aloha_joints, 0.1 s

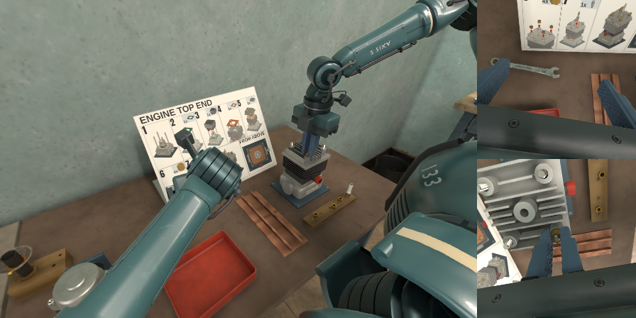R joints 142 11 -131 104 -40 62 148, 399 -45 183, 0 0 -100, -100 -4 0, 12. L joints 113 82 -103 139 -115 64 54, 432 267 184, 69 -13 -71, -18 -98 1, 110. Torso joints 361. Base. Camera 70 389 525, 69 -43 -58, -54 -84 -2
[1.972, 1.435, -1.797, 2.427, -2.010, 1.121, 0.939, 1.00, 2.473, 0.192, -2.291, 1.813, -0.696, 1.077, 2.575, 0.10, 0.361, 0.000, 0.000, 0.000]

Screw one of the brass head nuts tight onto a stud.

[1.972, 1.435, -1.798, 2.427, -2.010, 1.120, 0.939, 1.00, 2.469, 0.193, -2.287, 1.806, -0.699, 1.083, 2.558, 0.20, 0.361, 0.000, 0.000, 0.000]
